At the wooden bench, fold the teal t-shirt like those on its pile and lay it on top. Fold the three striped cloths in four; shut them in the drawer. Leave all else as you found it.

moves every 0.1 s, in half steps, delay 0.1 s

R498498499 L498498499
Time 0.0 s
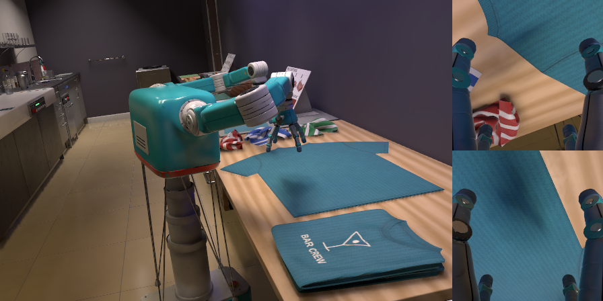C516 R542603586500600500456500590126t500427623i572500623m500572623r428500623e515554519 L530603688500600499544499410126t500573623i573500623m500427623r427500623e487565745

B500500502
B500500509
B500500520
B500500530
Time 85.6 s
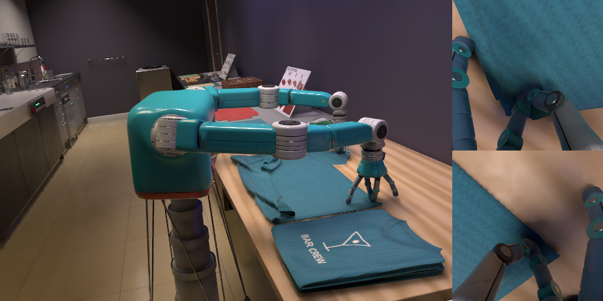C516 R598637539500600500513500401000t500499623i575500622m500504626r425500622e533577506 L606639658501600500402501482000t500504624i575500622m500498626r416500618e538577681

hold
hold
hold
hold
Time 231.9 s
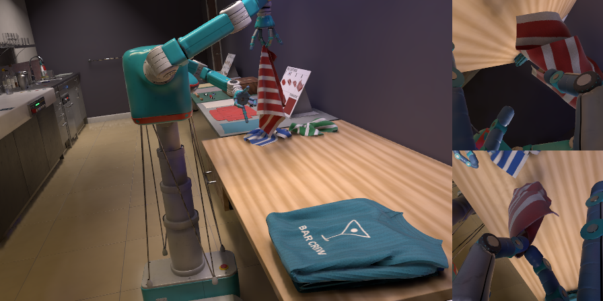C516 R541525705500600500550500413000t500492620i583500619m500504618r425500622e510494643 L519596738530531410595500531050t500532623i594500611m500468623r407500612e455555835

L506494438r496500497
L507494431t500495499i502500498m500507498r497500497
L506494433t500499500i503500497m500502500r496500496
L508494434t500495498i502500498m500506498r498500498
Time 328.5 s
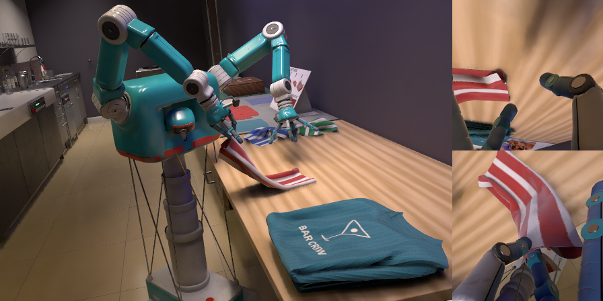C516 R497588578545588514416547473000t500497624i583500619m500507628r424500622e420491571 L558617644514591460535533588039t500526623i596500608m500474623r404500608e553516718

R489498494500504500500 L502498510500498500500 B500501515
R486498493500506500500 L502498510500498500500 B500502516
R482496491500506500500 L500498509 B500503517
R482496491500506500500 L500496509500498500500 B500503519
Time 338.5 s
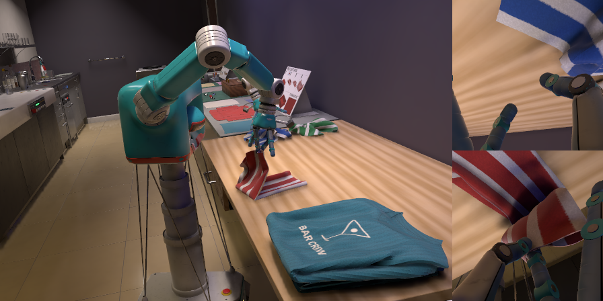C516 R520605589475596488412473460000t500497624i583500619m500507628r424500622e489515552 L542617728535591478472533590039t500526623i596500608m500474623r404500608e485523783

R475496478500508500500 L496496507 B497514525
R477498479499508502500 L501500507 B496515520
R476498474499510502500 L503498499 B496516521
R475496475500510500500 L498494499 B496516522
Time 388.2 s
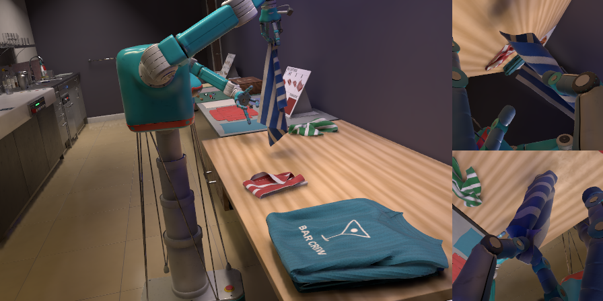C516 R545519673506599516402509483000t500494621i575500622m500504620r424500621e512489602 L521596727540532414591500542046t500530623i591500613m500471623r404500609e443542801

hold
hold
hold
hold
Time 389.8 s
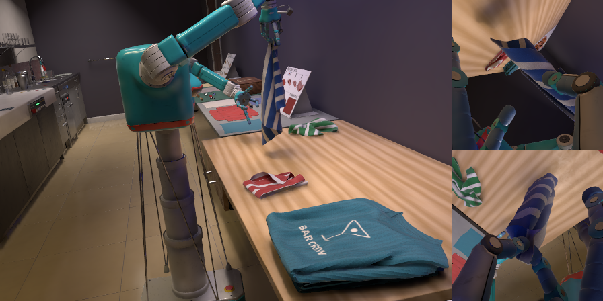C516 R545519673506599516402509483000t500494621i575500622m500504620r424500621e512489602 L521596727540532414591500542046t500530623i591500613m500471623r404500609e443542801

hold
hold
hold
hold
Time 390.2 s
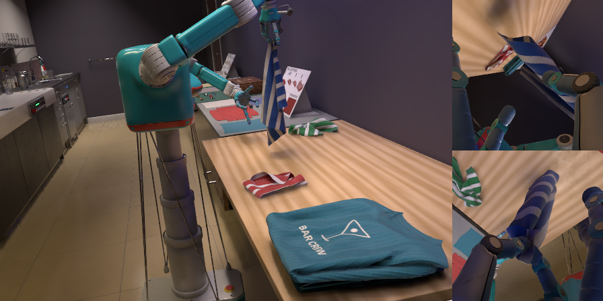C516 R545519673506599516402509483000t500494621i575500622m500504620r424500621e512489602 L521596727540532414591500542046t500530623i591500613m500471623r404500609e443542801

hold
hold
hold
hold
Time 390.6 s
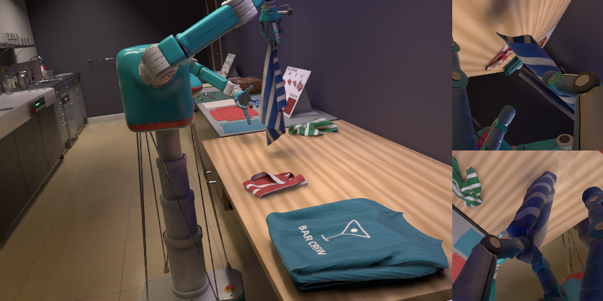C516 R545519673506599516402509483000t500494621i575500622m500504620r424500621e512489602 L521596727540532414591500542046t500530623i591500613m500471623r404500609e443542801

hold
hold
hold
hold
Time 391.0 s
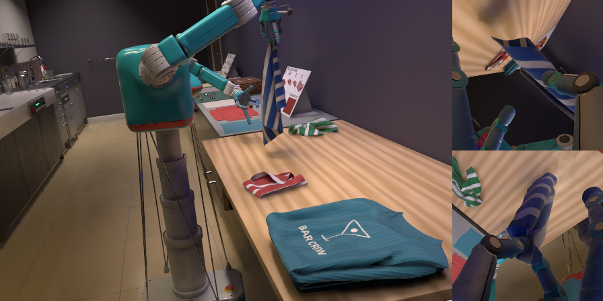C516 R545519673506599516402509483000t500494621i575500622m500504620r424500621e512489602 L521596727540532414591500542046t500530623i591500613m500471623r404500609e443542801

hold
hold
hold
hold
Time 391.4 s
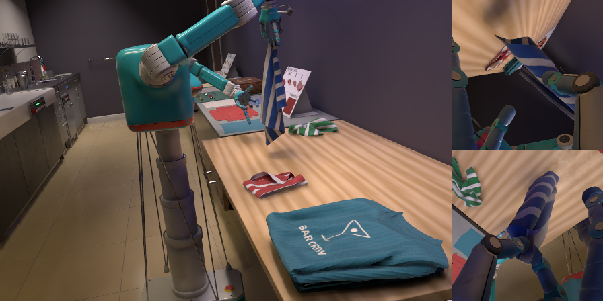C516 R545519673506599516402509483000t500494621i575500622m500504620r424500621e512489602 L521596727540532414591500542046t500530623i591500613m500471623r404500609e443542801

hold
hold
hold
L493498487498496499500
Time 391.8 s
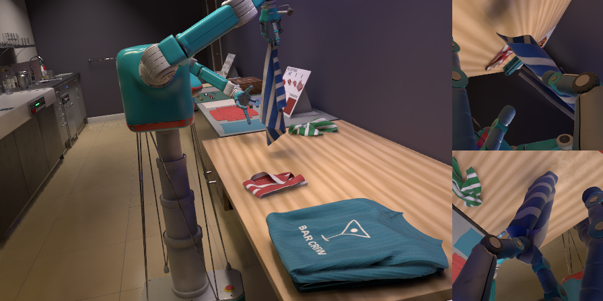C516 R545519673506599516402509483000t500494621i575500622m500504620r424500621e512489602 L521596727540532414591500542046t500530623i591500613m500471623r404500609e443542801

L485496472498494499500
L480494456498494499500
L479492446498492499500i506500495
L480492440498490499500t500496499i505500496m500505499r502500501
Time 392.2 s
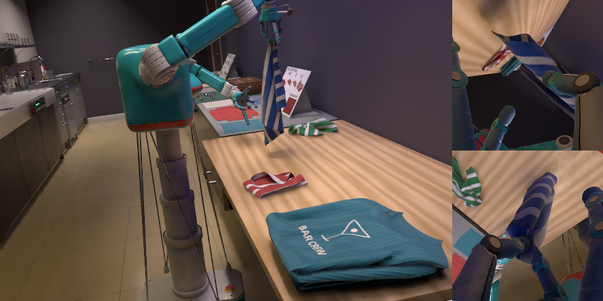C516 R545519673506599516402509483000t500494621i575500622m500504620r424500621e512489602 L519596721543530415589500546046t500530623i591500613m500471623r404500609e442544801

L482492436498488499500t500499500i505500496m500499500r500500499
L485494433498488499500m500500501r499500499
L491496432498488499500t500500501m500500501
L500498432498488499500t500501500m500500501r500500501
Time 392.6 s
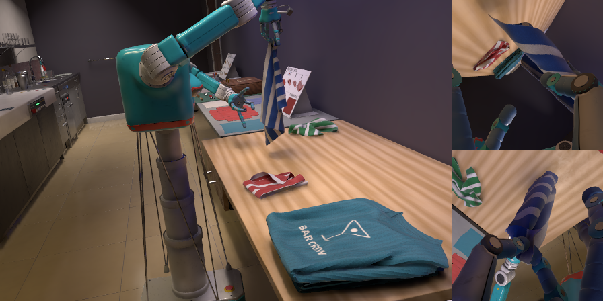C516 R545519673506599516402509483000t500494621i575500622m500504620r424500621e512489602 L516595708551529419585500553043t500528623i595500609m500471623r405500609e442550799

L506498433496488498500t500499500m500502500r500500501
L509498432497488496500t500500499m500500499
L509498432499488497500t500499500m500500499
L509498439498488499500t500501500r499500499e526562459
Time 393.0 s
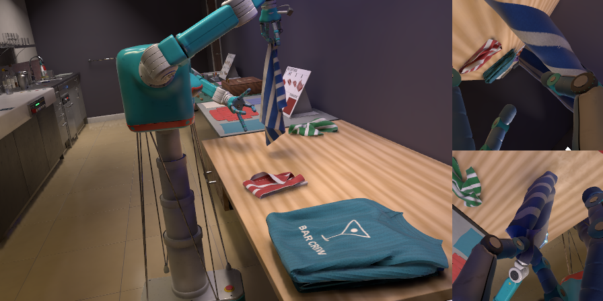C516 R545519673506599516402509483000t500494621i575500622m500504620r424500621e512489602 L517595695558527423580500560043t500528623i596500609m500472623r404500608e449563794

L507498447498490499500r499500499e518560457
L504498459498492499500t500497499i499500500m500506499r500500499e513544466
L502496471t500501500i501500499m500499500r499500499e510528476
L501496485t500497499i500500499m500504499e507514488
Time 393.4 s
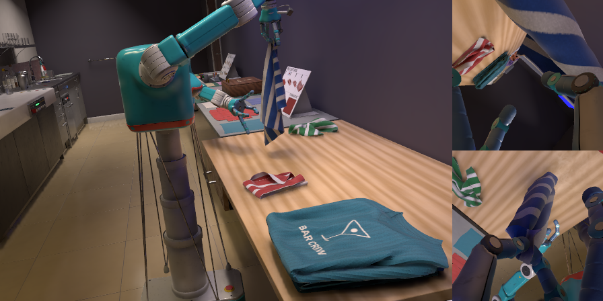C516 R545519673506599516402509483000t500494621i575500622m500504620r424500621e512489602 L519595681564525428575500567042t500528623i595500610m500473622r406500610e454574785

L500498496500498500500t500501501i503500497m500498501r498500498e502504496
Lr497500497
Li502500498
hold
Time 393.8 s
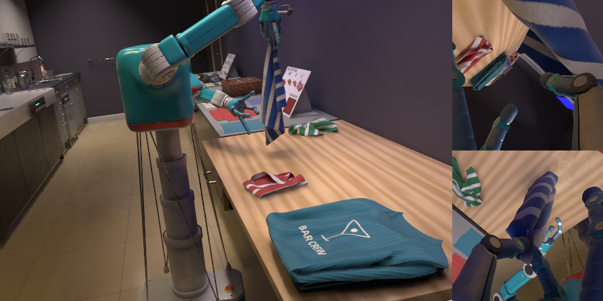C516 R545519673506599516402509483000t500494621i575500622m500504620r424500621e512489602 L520595679565525428574500568041t500527623i593500611m500473623r407500611e455576783

hold
L502502505501502498500t500499500i502500498
L504506509499506497500i504500497m500501500
L510512512498508499500t500495498i503500497m500506498r498500498
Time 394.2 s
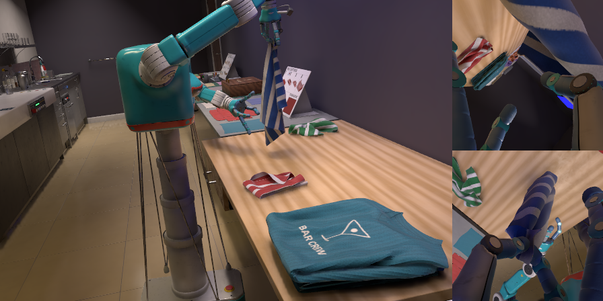C516 R545519673506599516402509483000t500494621i575500622m500504620r424500621e513489602 L520595680565524428575499567042t500527623i592500612m500473623r407500611e454576784

L511516513496512498500t500499500i504500496m500501500r497500497
L517518511496516498500t500496499i503500497m500506499r497500498
L519518508496516498500t500499501m500500501
L516512495498510499500t500496499i503500497m500506498
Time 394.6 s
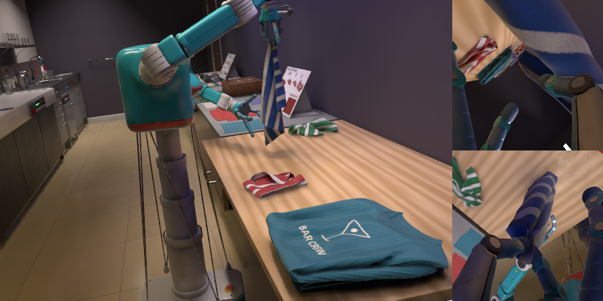C516 R545519673506599516402509483000t500494621i575500622m500504620r424500621e513489602 L522599682559522422580500560036t500525623i593500612m500476623r407500611e455573785

L514508482t500501501i504500497m500499501r498500498
L510502476t500501501
L510500476
L506498480i503500497
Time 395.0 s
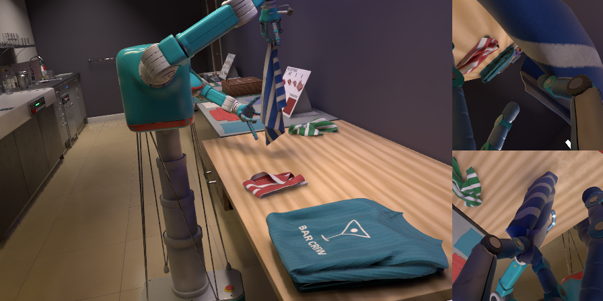C516 R545519673506599516402509483000t500494621i575500622m500504620r424500621e513489602 L526601679555521419583500556034t500524623i594500611m500477623r404500609e459574783

L502498488
hold
L498498499i502500498
Li502500498
hold
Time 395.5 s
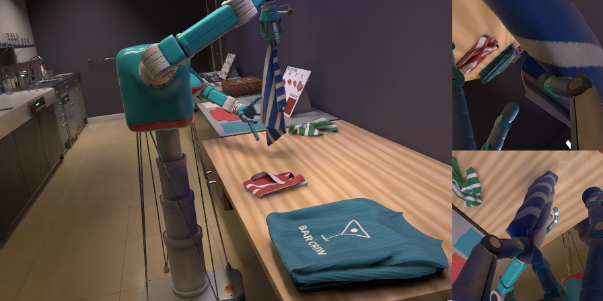C516 R545519673506599516402509483000t500494621i575500622m500504620r424500621e513489602 L527601676555521419583500556034t500524624i594500611m500477623r404500608e462575781

hold
Li502500498
hold
hold
Li502500498
hold
Li504500496
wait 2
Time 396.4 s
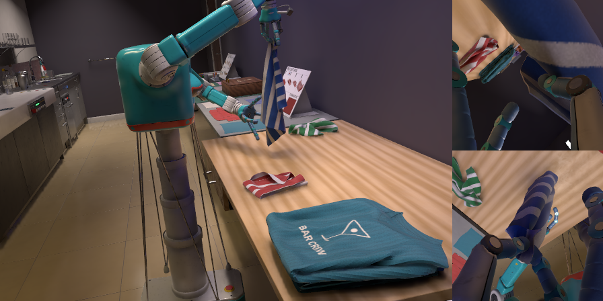C516 R545519673506599516402509483000t500494621i575500622m500504620r424500621e513489602 L527601676555522419582500557035t500524624i592500612m500477623r404500608e462575781

Lt500498500m500501500
L501496498t500496499m500504499
L503492499t500491496i503500498m500512495r503500503
L504492500t500497499i504500496m500503499r500500501
L504492500t500491496i502500498m500512495r503500503
L504492500t500501502i503500497m500498503r499500499
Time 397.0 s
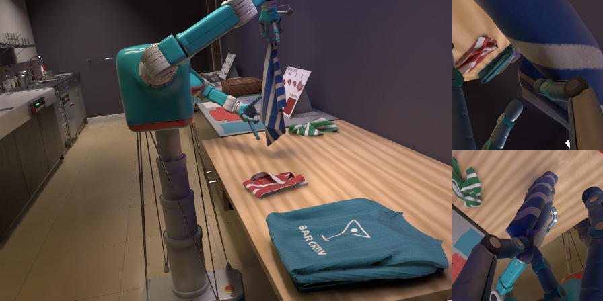C516 R545519673506599516402509483000t500494621i575500622m500504620r424500621e513489602 L528601676555522419582500557021t500518621i593500611m500484621r405500609e463575781

L502492501t500499502m500500503
L500494500t500500502m500499503
L500494500t500497501m500503501
Lt500496498i499500501m500507497r499500499
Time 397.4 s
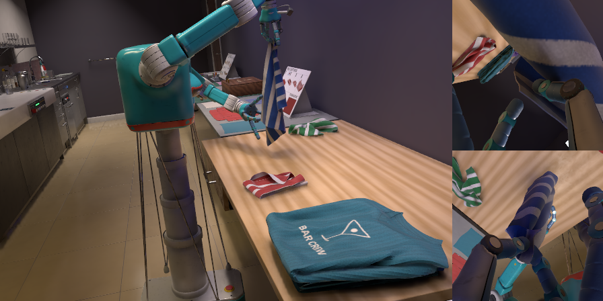C516 R545519673506599516402509483000t500494621i575500622m500504620r424500621e513489602 L529600676555522419582500557019t500516623i596500608m500484623r405500610e464574781

Lt500489494i497500503m500517491r501500501
Lt500497499i500500501m500504498r499500499
Lt500491496i497500502m500512493r500500499
Lt500502503i501500499m500496504r498500498
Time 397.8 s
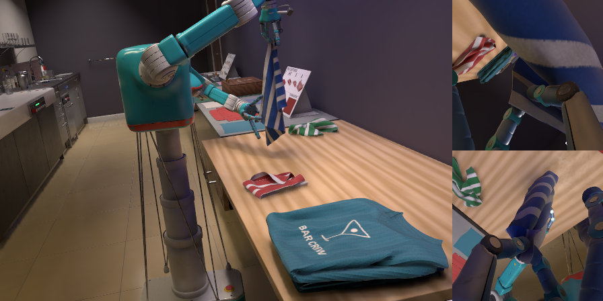C516 R545519673506599516402509483000t500494621i575500622m500504620r424500621e513489602 L529599676555521419582500557000t500508620i595500609m500495619r406500611e464573781

Lt500499500i501500499m500502500
Lt500489493i501500499m500517489r499500499
Lt500480485i497500502m500528476r502500502
Lt500480485i495500504m500528475r505500504
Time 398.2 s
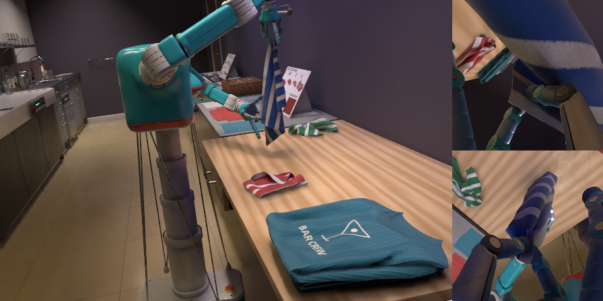C516 R545519673506599516402509483000t500494621i575500622m500504620r424500621e513489602 L529599676555521419582500557000t500508621i593500611m500495620r407500611e464573781

Lt500479483i495500503m500528473r505500504
R498498499 Lt500478483i497500502m500528472r505500503
Lt500478482r504500503
hold
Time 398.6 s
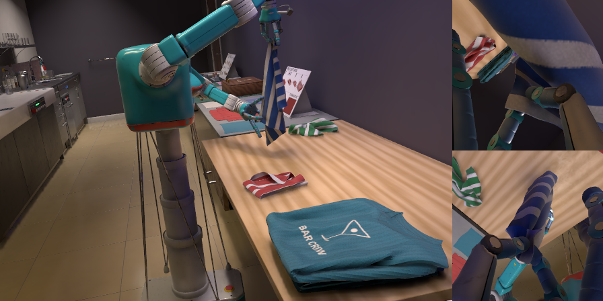C516 R545519673506599516402509483000t500494621i575500622m500504620r424500621e513489602 L529600676555522419583500556000t500506620i585500618m500498618r413500616e464573781

Li501500499r504500503
Lr502500501
hold
Lr499500499
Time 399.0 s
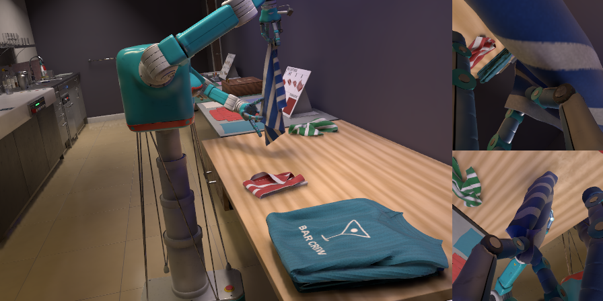C516 R545519673506599516402509483000t500494621i575500622m500504620r424500621e513489602 L529599676555521419583500557000t500506620i581500620m500498619r416500618e464573781

hold
hold
R496498495502502501500 L497494510504502500500
R495500488 L495490522508506502500
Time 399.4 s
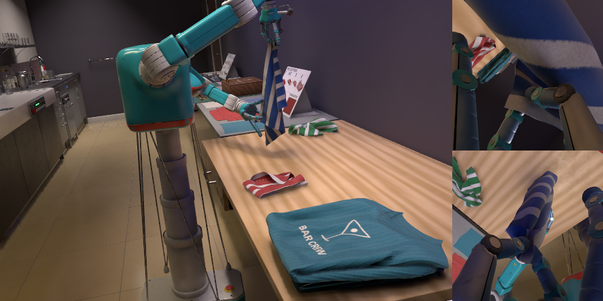C516 R545519673506598516402509483000t500494621i575500622m500504620r424500621e513489602 L529599677555522419583500556000t500506620i580500620m500498618r419500620e464573781

R492504480502504501500e504498471 L495486536513512505500
R492506473504508502500e506498463 L493482548519516508500
R489508469504508502500e505502455 L495478556522516509500
R487508468503508504500 L496474559524518510500
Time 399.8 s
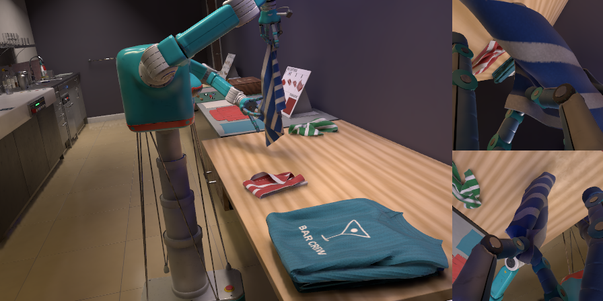C516 R544520669506598518401508487000t500494621i575500622m500504620r424500621e514489595 L528597685546533418587498548000t500506620i580500620m500498618r419500620e469558788

R485508469503508504500 L496472559524518510500
R484510471505510503500 L499472558524518510500
R481512472505510503500 L500470552524518510500
R479510475504508502500 L503468547525520509500e519382476
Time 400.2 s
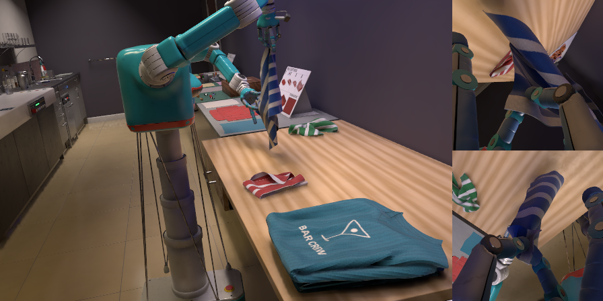C516 R541523662505598521400506495000t500494621i575500622m500504620r424500621e515490586 L527592698532551420593497536000t500506620i580500620m500498618r419500620e475527791

R479510480503508504500 L503468542525520509500e516398470
R476510485503510504500 L505468539526520511500e516408465
R475512487504512502500 L508468531527520510500e516418461
R475514491504512500500 L509466525525522504500
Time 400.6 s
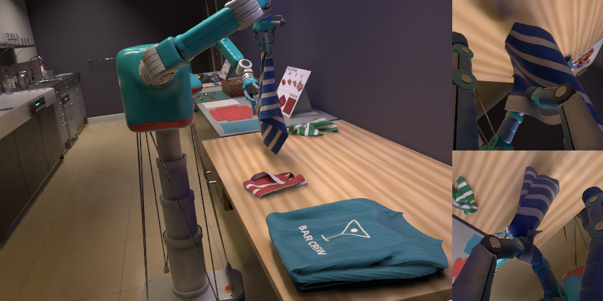C516 R536526658504597523400504502000t500494621i575500622m500504620r424500621e515491578 L528586708517567427598499522000t500506620i580500620m500498618r419500620e478505786

R474514493504514500500 L509464521523522499500
R471512496504516502500 L511462522524524497500e503460477
R469514495504518502500 L514460521522524496500e502472483
R466514496504518500500 L517460520522524496500e502476483
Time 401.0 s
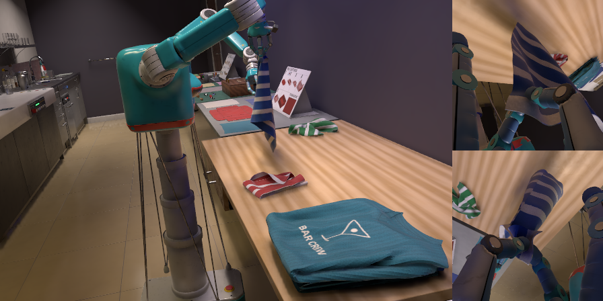C516 R532529657506597525401503511000t500494621i575500622m500504620r424500621e514492573 L530579712507577437600497507000t500506620i580500620m500498618r419500620e479492779

R466514496503518499500 L517458518522524496500e504480484
R467516494503518499500 L518456517522526496500e506484485
R466516496504516500500t500523481 L521454516522526496500e508488484
R463516497504516500500t500522482 L523456517522524496500e510486481
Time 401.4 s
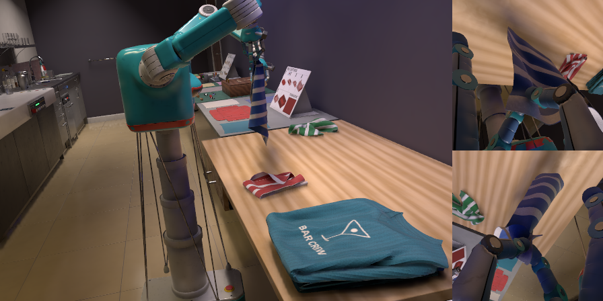C516 R524534656510596527404503527000t500494620i575500622m500503619r424500621e513491569 L534570717498588452599495485000t500506620i580500620m500498618r419500620e480488776

R462516496503518499500 L527454514521524495500
R462516496503518499500 L527450512521524495500
R461518497504518500500e492488494 L527450512522524496500
R458518498504518500500 L528450510522524496500
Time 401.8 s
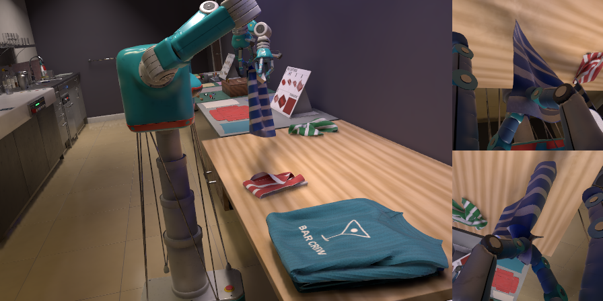C516 R517537655513595528407502537000t500494620i575500622m500503619r424500621e512490567 L540561721494594466595495469000t500506620i580500620m500498618r419500620e483484771

R459518496503516499500 L529452509521524495500
R462516498503514499500 L528454506519522494500
R469512499503512499500 L522462505515518497500
R478508500502508501500 L515472501510512498500
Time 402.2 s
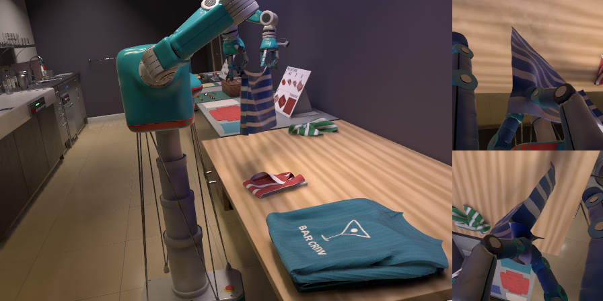C516 R508542654517594529413501550000t500494620i575500622m500503619r424500621e511487567 L547550723493598484587499451000t500506620i580500620m500498618r419500620e486480763

R487504500502504501500 L508482502505506498500
R493500501500502500500 L502492501503502499500
hold
hold
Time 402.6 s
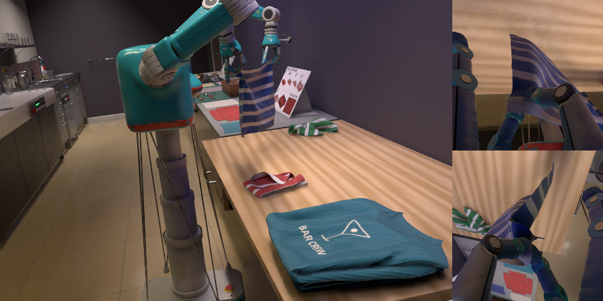C516 R506544654518594529415500552000t500494620i575500622m500503619r424500621e511487567 L549548724492599488585500448000t500506620i580500620m500498618r419500620e488479760

hold
hold
hold
hold
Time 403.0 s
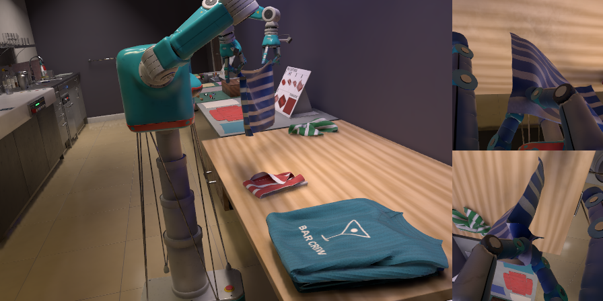C516 R506544654518594529415500552000t500494620i575500622m500503619r424500621e511487567 L549548724492599488585500448000t500506620i580500620m500498618r419500620e488479760

hold
hold
hold
B500500496
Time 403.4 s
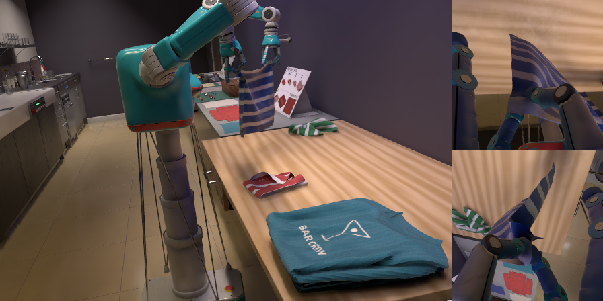C516 R506544654518594529415500552000t500494620i575500622m500503619r424500621e511487567 L549548724492599488585500448000t500506620i581500620m500498618r419500620e488479760

B499500490
B498500481
B498500472
R495496497 L496494498 B498499466
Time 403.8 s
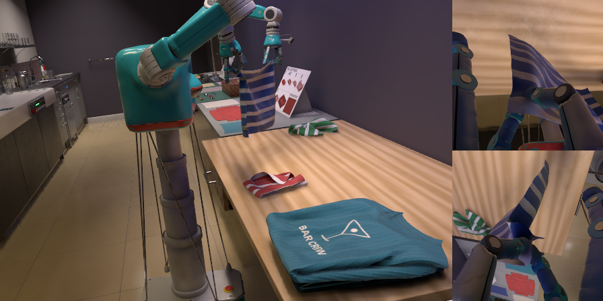C516 R506544653518594529416500554000t500494620i575500622m500503619r424500621e508487566 L550548721492599488584501446000t500506620i581500620m500498618r419500620e490479759

R499498497 B497498461
B496497455
L500500500 B496495448
L498498499 B495494442
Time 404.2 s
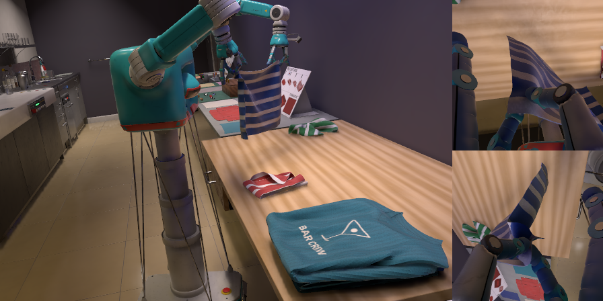C516 R504544644522594526424500565000t500494620i575500622m500503619r424500621e497487559 L556548706490599490576501435000t500506620i581500620m500498618r419500620e500479752

L499498497 B495492436
R498498499 B495490428
B495488424
R498498499500502500500 L500496500m500528472 B495486419
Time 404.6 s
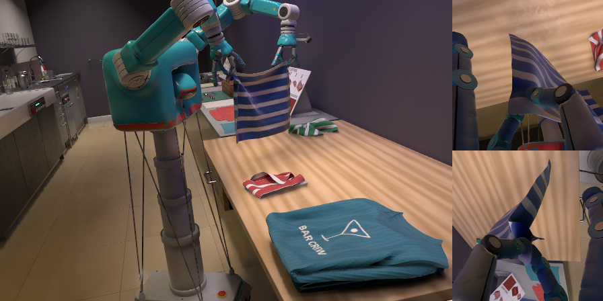C516 R499544633526594522436500577000t500494620i575500622m500503619r424500621e478487551 L561548685489599491564501423000t500506620i581500620m500498619r419500620e514479741

L498496499501502498500 B495484413
B496482409
L499498497500500500500 B496480406
B496478407
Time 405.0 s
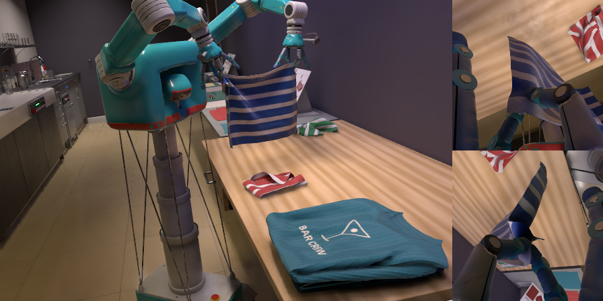C516 R490544621531594515456500590000t500494620i575500622m500503619r424500621e452487545 L563547656488599494544500410000t500506620i581500620m500498619r419500620e529479722

B496475407
R499496502 B496472409
Rm500470471 B496470414
B495467415
